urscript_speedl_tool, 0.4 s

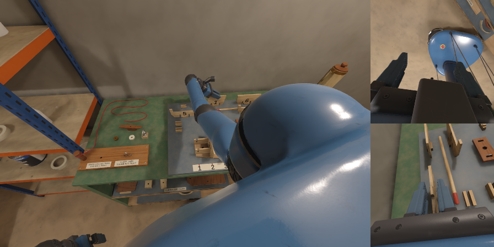R 216 643 719, 82 57 7, 9 0 -100, 22. L -369 728 -58, 0 100 0, 79 0 62, 94. Base. Head -38 53. Camera 1633, 0 80 60, 100 0 0

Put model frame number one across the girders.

speedl(in_tool([-0.001, 0.000, 0.001, 0.00, 0.00, 0.00]), a=5) # right
rq_move(254) # right
speedl(in_tool([0.000, 0.000, 0.000, 0.00, 0.00, 0.00]), a=5) # left
rq_move(0) # left
set_base([0.000, 0.000, 0.000])
set_head([0.00, 0.00])
